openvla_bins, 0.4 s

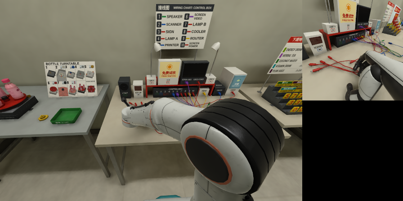R -58 122 816, -28 43 86, 84 -32 43, 33, tips 22 28 161, 22 104 162, 9 62 105, -14 57 94, -31 55 85. Base. Head -3 37. Camera 622, 0 -80 -60

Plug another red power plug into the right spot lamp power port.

128 118 120 128 128 128 63 128 128 128 128 128 128 128 128 128 128 128 128 128 128 128 128 128 128 128 128
